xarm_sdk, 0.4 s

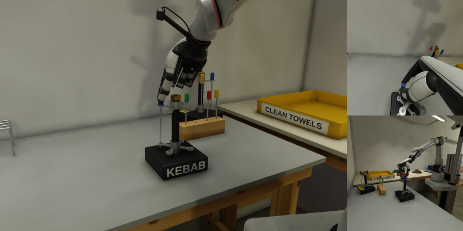R 596 291 223, 2 40 -92, 100 -9 -2, 4, tips 21 47 177, 23 81 179, 9 64 89, -14 61 79, -31 59 72. Camera -236 371 417, 95 -13 -30, -14 -99 1
arm.set_servo_cartesian([596.1, 291.1, 223.4, -178.7, -23.5, 84.4])
arm.set_gripper_position(26)
arm.move_thumb(20.8, 47.3, 176.7)
arm.move_index(22.6, 81.3, 178.8)
arm.move_middle(9.4, 64.2, 89.2)
arm.move_ring(-14.0, 60.7, 79.4)
arm.move_little(-31.4, 59.2, 72.0)

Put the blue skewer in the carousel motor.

arm.set_servo_cartesian([595.3, 290.3, 231.4, -178.7, -23.4, 84.4])
arm.set_gripper_position(68)
arm.move_thumb(21.0, 40.8, 176.7)
arm.move_index(21.1, 89.2, 178.4)
arm.move_middle(9.4, 62.8, 91.2)
arm.move_ring(-14.1, 60.8, 81.2)
arm.move_little(-30.6, 58.2, 74.1)
